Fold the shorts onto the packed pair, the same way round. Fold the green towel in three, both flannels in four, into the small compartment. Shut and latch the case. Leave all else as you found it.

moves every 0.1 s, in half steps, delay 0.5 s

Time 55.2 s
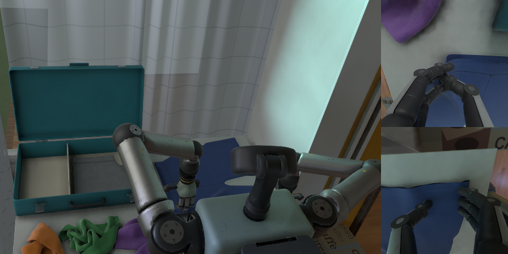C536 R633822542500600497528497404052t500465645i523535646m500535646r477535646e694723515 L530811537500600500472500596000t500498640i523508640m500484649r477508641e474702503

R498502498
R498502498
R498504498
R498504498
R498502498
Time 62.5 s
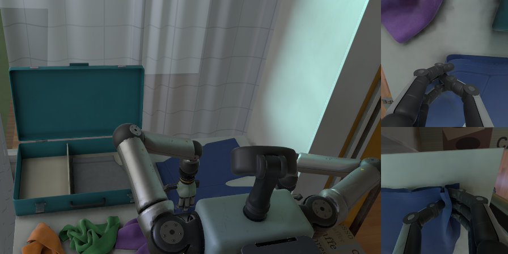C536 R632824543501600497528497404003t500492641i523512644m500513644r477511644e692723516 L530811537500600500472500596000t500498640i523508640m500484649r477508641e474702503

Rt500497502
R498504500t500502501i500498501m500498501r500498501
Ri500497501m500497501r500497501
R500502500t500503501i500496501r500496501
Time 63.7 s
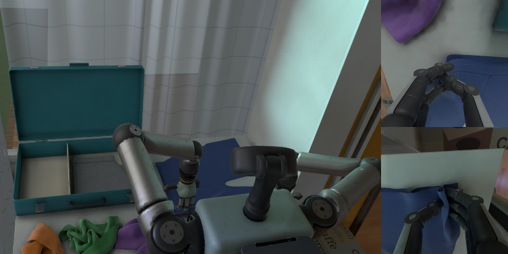C536 R632823544501600497528497404002t500490645i523508646m500510647r477508646e692723516 L530811537500600500472500596000t500498640i523508640m500484649r477508641e474703503

Rt500523488i500490494m500488494r500490494
Rt500531482i500487492m500483492r500487492
Rt500529483
R500502496r500491495
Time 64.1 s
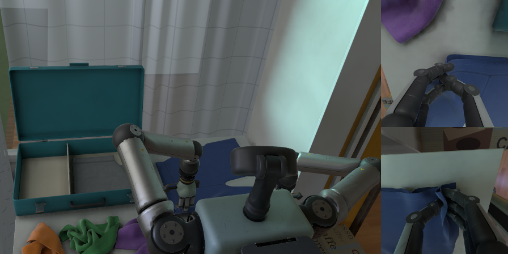C536 R632823544501600497528497404002t500489646i523504647m500508648r477504647e692723516 L530811537500600500472500596000t500498640i523508640m500484649r477508641e474702503

R500504498t500526484i500496498
hold
hold
hold
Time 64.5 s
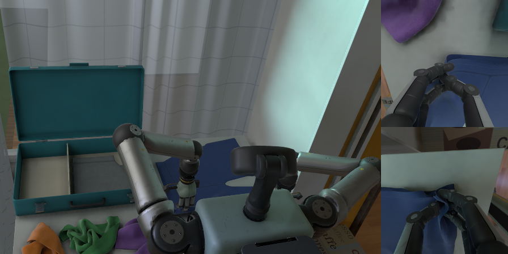C536 R632823544501600497528497404000t500492645i523496643m500510647r477497644e692723516 L530811537500600500472500596000t500498640i523508640m500484649r477508641e474703503

hold
R500492498 L498496498
R498480500 L498494500
R498466504502502500500 L498488502
R495454506 L498486502
R495450508502500500500 L496484502
R495452512504500500500 L496484502
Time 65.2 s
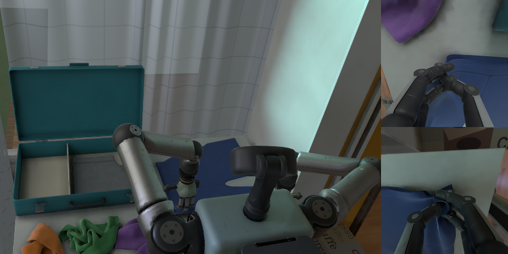C536 R632823544500600497528497404000t500494644i523493641m500511647r477495642e692723516 L530811537500600500472500596000t500498640i523508640m500484649r477508641e474702503

R495454514 L496484504
R493454513e489472507 L497484506
R492454517502500498500e487462509 L495482506
R492456519e489462507 L495482506
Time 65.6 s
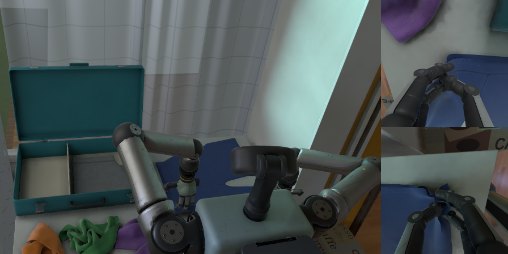C536 R632817545500600497527497404000t500495644i523492641m500512648r477493642e693721515 L530809537500600500472500596000t500498640i523509640m500484649r477508641e474701502

R492456519502500500500e487464505 L495482506
R492456523e489468505 L495482508
R493458525502500500500e485474509 L495482510
R491460527e485470509 L495480510
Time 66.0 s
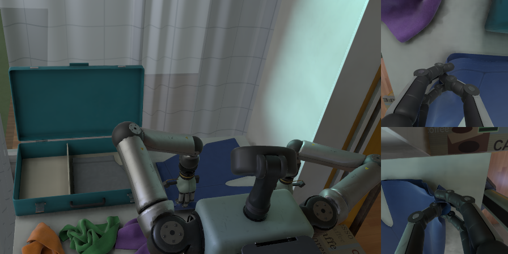C536 R631807548500600499528499404000t500496644i523491640m500513648r477492641e692717515 L529806539500600500472500596000t500498640i523509640m500484649r477508641e474700501

R489462529502500500500e479466510 L495482510
R489462529502500500500e479470510 L495482512
R489464531502500500500e481480512 L495482512
R491470531502500500500e481480512 L495482512
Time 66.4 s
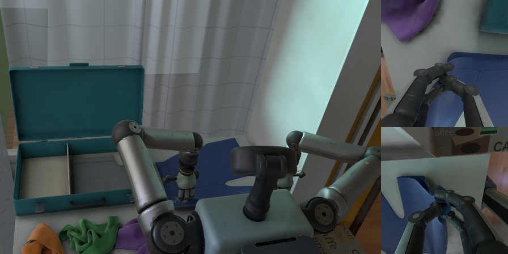C536 R629798552500600501528501404000t500496644i523491640m500513648r477492641e690710516 L529803540500600500472500596000t500498640i523509640m500484649r477508641e474698501

R491472531504500500500e477472510 L495482514
R489472533e473466509 L493484513
R488474535e471472513 L493484513
R486474539502502500500e470480515 L492484515
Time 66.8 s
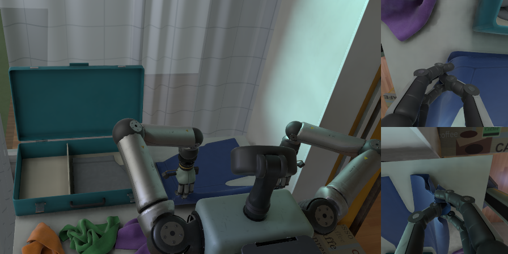C536 R627789560500600502528502404000t500496644i523491640m500513648r477492641e686703517 L528799543500600500472500596000t500498640i523509640m500484649r477508641e475696500

R488476539e470486517 L492486517
R488478541504500500500e470486517 L492486517
R488480539 L492486515
R491484533 L495488514m500527489
